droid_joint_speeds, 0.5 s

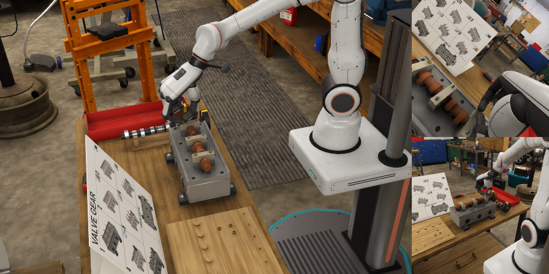R joints 21 -2 121 26 39 -70, 563 -99 152, 0 -1 -100, 98 22 0, 0, tips 24 54 155, 26 78 157, 10 64 89, -14 61 80, -31 59 72. Torso joints 472. Base. Camera 758 1172 958, -17 -81 -56, -97 24 -5

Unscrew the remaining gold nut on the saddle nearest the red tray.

[0.16, 0.45, -0.53, -0.20, 1.16, -1.67, 1.00, 0.000, 0.000, 0.000, 0.000, 0.000, 0.000, 0.000, 0.000, 0.000, 0.000, 0.000, 0.000, 0.000, 0.000, 0.000, 0.000, 0.000, 0.000, 0.000]
